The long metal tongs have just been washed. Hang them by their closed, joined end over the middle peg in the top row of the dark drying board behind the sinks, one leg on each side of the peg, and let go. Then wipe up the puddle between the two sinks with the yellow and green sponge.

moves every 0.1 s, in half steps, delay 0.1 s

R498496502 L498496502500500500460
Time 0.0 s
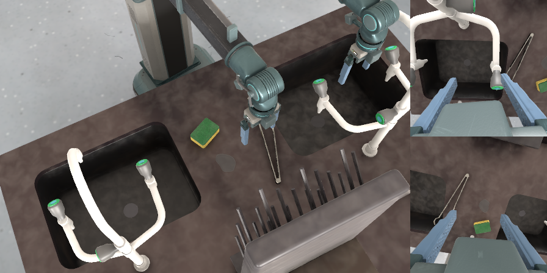C564 R522772381500600500417500444080e507709402 L591772428500600500417500445080e578709450

R490496504498502498500 L490496500494504500460
R476496505494502496500 L476494495486508497460
R454494506490506494500 L456492490476516495500
R434492507486508491500 L437486486466522493462
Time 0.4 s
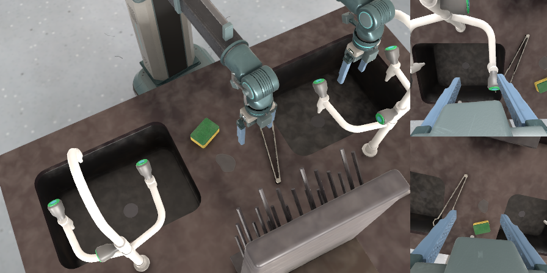C564 R519773382502600498417500444080e504709404 L588772427501600494415497448059e575709452

R416492507482510489500 L417478481458528490500
R404488506478512487500 L405466480450530486500
R396486506476516487500 L399456482449530484500
R394484506476516489500 L398446488449528484500
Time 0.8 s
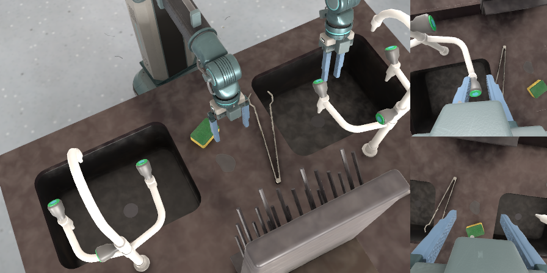C564 R501771382510598484413501452080e486709413 L571768423504593463406492468028e559709466

R396482504478516491500 L404442492453524484500
R394482502478516491500 L412440497457520484500
R394480504478516491500 L426446501464514487500
R394478504478518493500 L440452506470510489500
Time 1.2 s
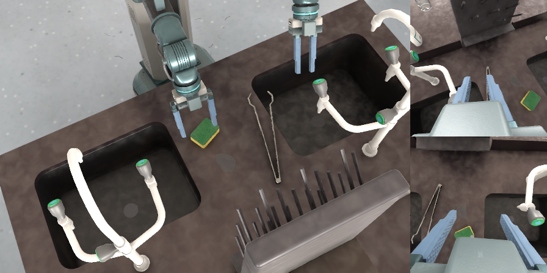C564 R482769383514594469408500461080e463709425 L553758421505578437401495485028e539709483

R394476504478518495500 L456462506478508491500
R396476502480518495500 L468472505484506493500
R394476504480520495500 L480482503490504498500
R394476504480520495500
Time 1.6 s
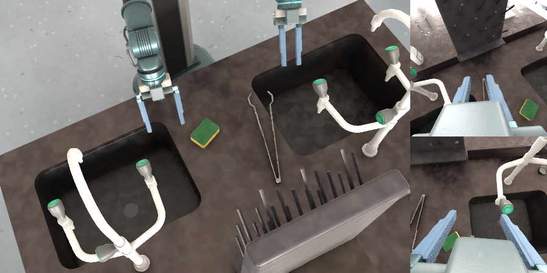C564 R457764383513587452403500474080e444709436 L543750422506565424400500492028e529709492

R392474506480520497500
R392474506482520499500
R392474506482520499500
R392474508482520499500
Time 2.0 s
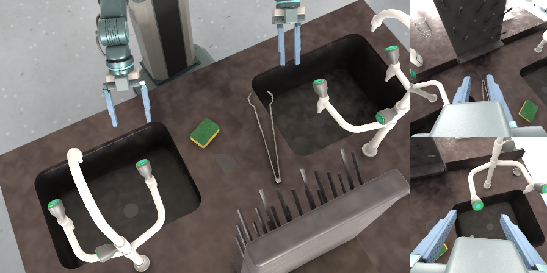C564 R434759384507579440401500489080e429709445 L542750422505564424400500493028e529709493

R396474510484520499500
R402476510486520501500
R414478509488518502500
R430480509490514502500
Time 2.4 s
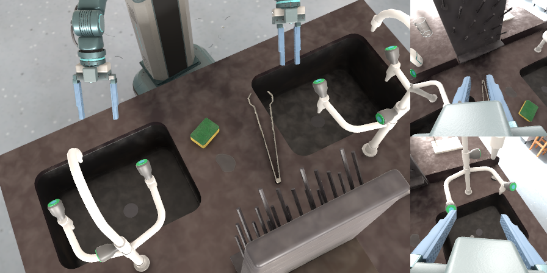C564 R413755385498572431400500502080e416709453 L542750422505564424400500493028e529709493

R448484508492512502500
R462488507494508502500
R478492505496504500500
R490494504498502500500
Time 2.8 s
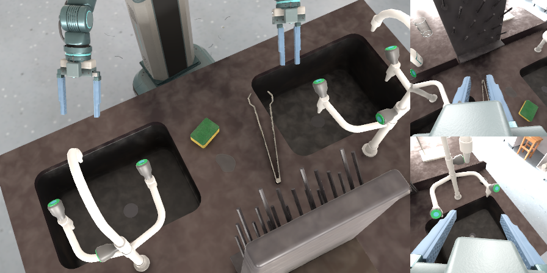C564 R403753386493569427400500510080e410709456 L542750422505564424400500493028e529709493

hold
hold
R502498502
hold
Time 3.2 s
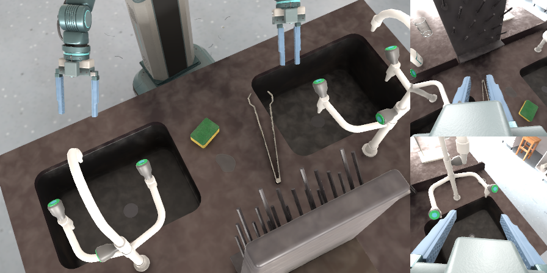C564 R402752386493568427401500510080e409709457 L542750422505564424400500493028e529709493

hold
R502496504 L500496504
hold
hold
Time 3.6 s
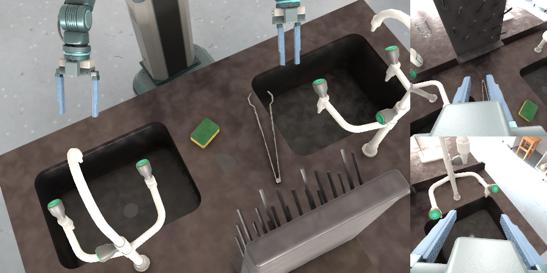C564 R402752386493568427401500510080e409709457 L542750422505564424400500493028e529709493

L500498504
hold
R500498504
R500502504 L500502502
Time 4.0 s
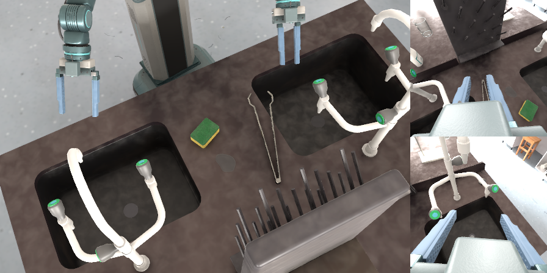C564 R402752386493568427401500510080e409709457 L542750422505564424400500493028e529709493

R500508502 L500508502
R500514502e500518500 L500514502e498518500
R500522502e500524500 L500522502e498524500
R500528504e500532500 L500528502e500532500
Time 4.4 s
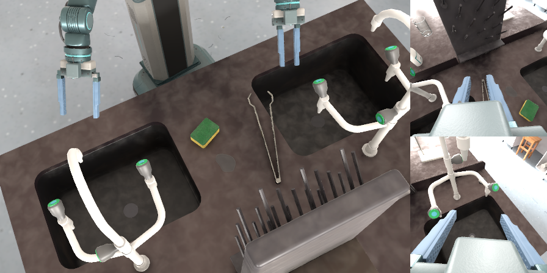C564 R402755386493568427401500510080e409711457 L542752422506564424400500493028e529711493

R500536502e500538500 L500536504e500538500
R500542502e500542498 L500542504e500542500
R500548502e500546498 L500548502e500546498
R500552502e500546496 L500554502e500546494
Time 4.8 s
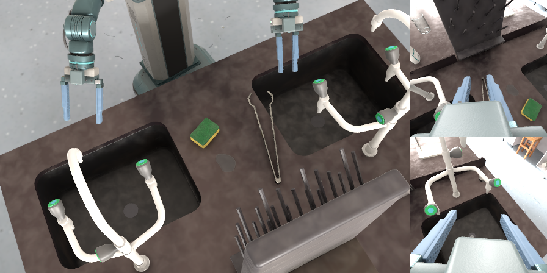C564 R402763386493568427401500510080e409719457 L542761422505564424400500493028e529719494

R500556502e498546494 L500556502e500546494
R500554502e500546496 L500554502e500546496
R500552504e500546498 L500552502e500546498
R500548504e500546500 L500548504e500546500
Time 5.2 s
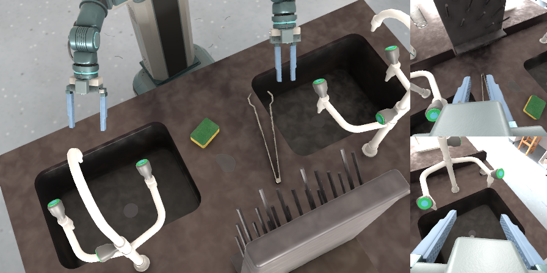C564 R402774386493570429401500510080e409729456 L542772422505566425400500492028e529729493

R500550504e500546500 L500550504e500546500
R500550502e500546498 L500550502e500546500
R500550502e500546498 L500550502e500546498
R500550502e500546498 L500550502e500546500
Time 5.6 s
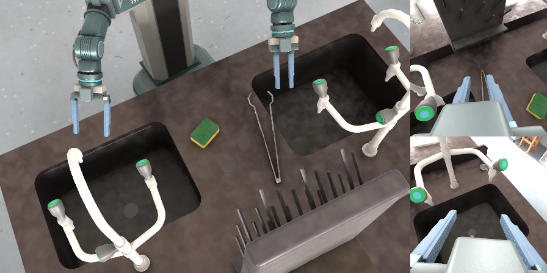C564 R402784386493570429401500510080e409739456 L542782422505566425400500493028e529739493

R500550502e500546498 L500550502e500546500
R500550502e500546498 L500550502e500546498
R500550502e500546498 L500550502e500546500
R500548502e500546500 L500548502e500546500
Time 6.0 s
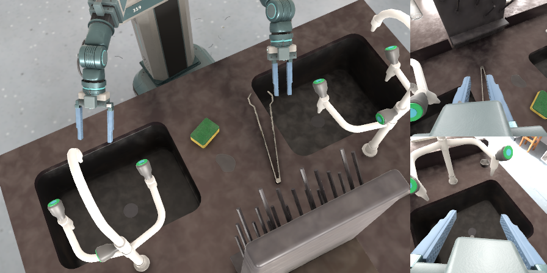C564 R402794386493570429401500510080e409749456 L542792422505566425400500493028e529749493

R500548502e500546500 L500548502e500546500
R500550502e500546500 L500550504e500546500
R500550502e500546498 L500550504e500546500
R500550502e500546498 L502550502e500546498
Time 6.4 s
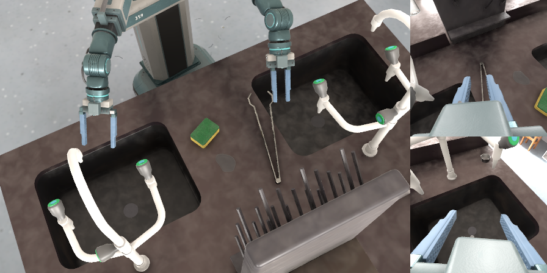C564 R402804386493570428401500510080e409759456 L542802422505566425400500493028e529759493

R500550504e500546500 L502550502e500546498
R500550504e500546500 L500550502e500546498
R500550502e500546498 L500550502e498546498
R500550502e500546498 L500550502e498546498
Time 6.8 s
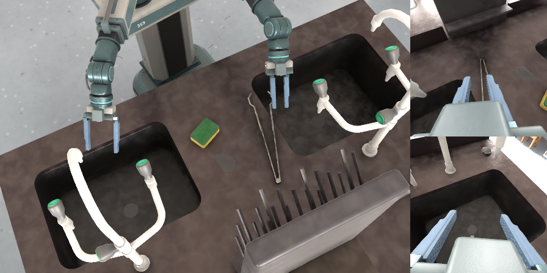C564 R402814386493570429401500510080e409769456 L542812422505566425400500493028e529769493

R500548502e500546500 L500548502e498546500
R500550502e500546500 L500550502e498546500
R500550502e500546498 L500550502e500546498
R500548502e500546500 L500548502e500546500
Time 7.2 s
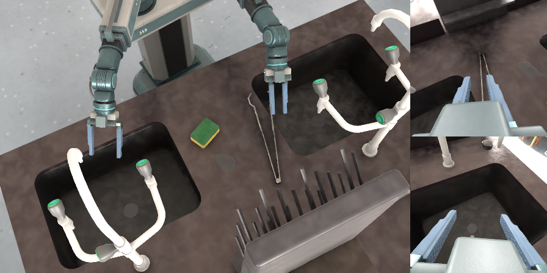C564 R402824386493570429401500510080e409779456 L542822422505566425400500492028e529779493

R500550502e500546500 L500550502e498546500
R500550502e500546498 L500550502e500546498
R500550502e500546498 L500550502e500546498
R500548502e500546500 L500548502e500546500
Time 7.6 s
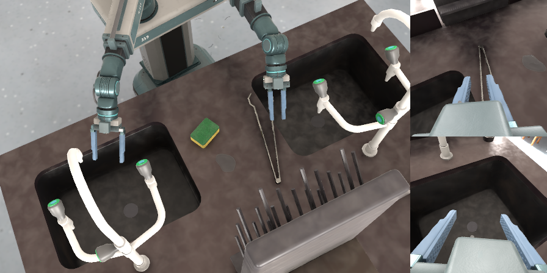C564 R402833386493570429401500510080e409789456 L542831422505566425400500492028e529789493

R500550502e500546500 L500550502e500546500
R500546502e500546500 L500546502e498546500
R500540502e500546504 L500540502e498546504
R500534502e502542506 L500534502e498542506
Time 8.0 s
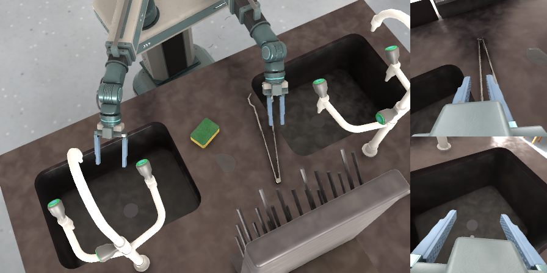C564 R402844386493569428401500510080e409799456 L542841422505565424400500493028e529799493

R500526502e500532502 L500526502e500532504
R500516502e500520500 L500516502e500520502
R500506502e500510500 L500508502e500510500
hold
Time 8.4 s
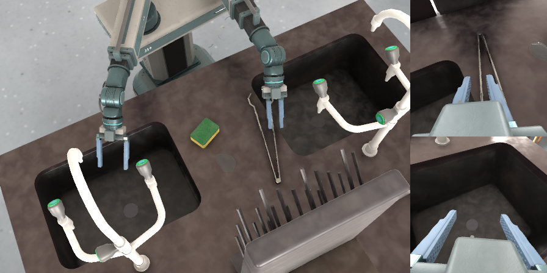C564 R402849386493568427401500510080e409806457 L542847422505564424400500493028e529806493

R500498502 L500498502
hold
hold
L498504500504500500500
